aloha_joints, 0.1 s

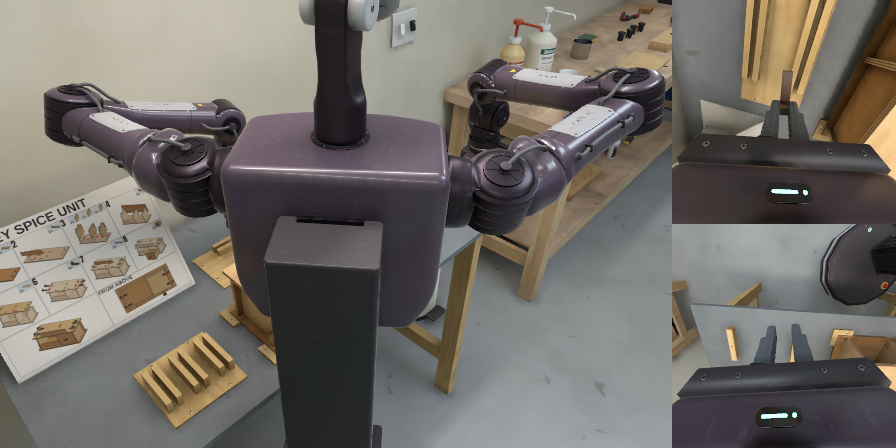R joints 112 52 -116 102 -78 11 78, 483 -269 209, 0 0 -100, -87 50 0, 20. L joints 105 66 -119 121 -76 -9 -66, 396 302 143, 7 10 -99, -49 -86 -12, 11. Torso joints 829. Base. Camera -586 -74 901, 80 10 -60, 12 -99 -1
[1.827, 1.145, -2.071, 2.115, -1.331, -0.162, -1.150, 0.10, 1.946, 0.902, -2.028, 1.780, -1.365, 0.192, 1.366, 0.18, 0.829, 0.000, 0.000, 0.000]

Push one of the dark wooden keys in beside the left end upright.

[1.827, 1.146, -2.071, 2.116, -1.331, -0.163, -1.151, 0.00, 1.946, 0.901, -2.028, 1.780, -1.366, 0.192, 1.367, 0.18, 0.829, 0.001, -0.004, 0.032]
